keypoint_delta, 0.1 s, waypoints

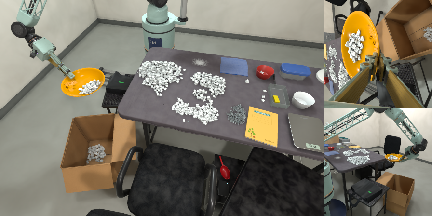R -591 737 873, 62 71 -35, -61 71 36, 5. Base. Camera 1561, -1 77 63, 100 2 0

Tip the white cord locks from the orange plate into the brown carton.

R501499500497504502503497498 B500468500
